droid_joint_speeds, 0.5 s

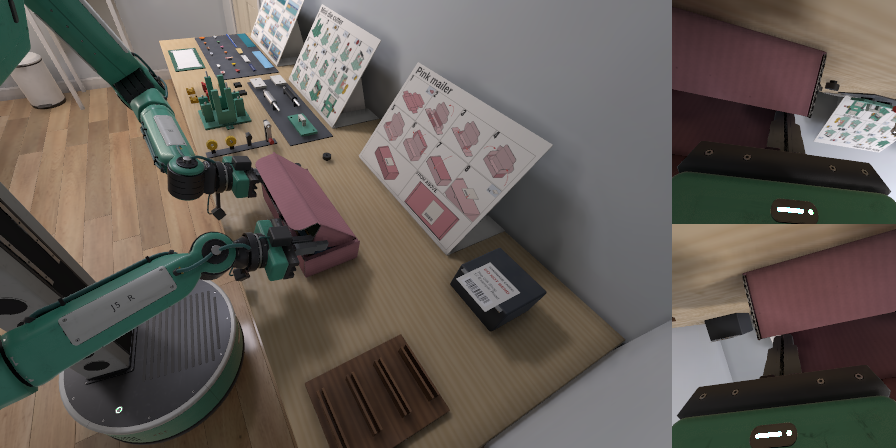R joints -12 27 -22 107 -36 -23 63, 544 -246 81, 95 11 -29, -10 99 5, 2. L joints 21 12 -78 94 -50 -87 95, 507 -7 79, 94 19 -29, -21 98 -5, 2. Torso joints 825. Base. Camera 421 -621 569, 26 63 -74, 94 -32 5

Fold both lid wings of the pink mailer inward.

[0.00, 0.00, 0.00, 0.00, 0.00, 0.00, 0.00, 1.00, 0.00, 0.00, 0.00, 0.00, -0.01, -0.01, 0.01, 0.78, 0.000, 0.000, 0.000, 0.000]
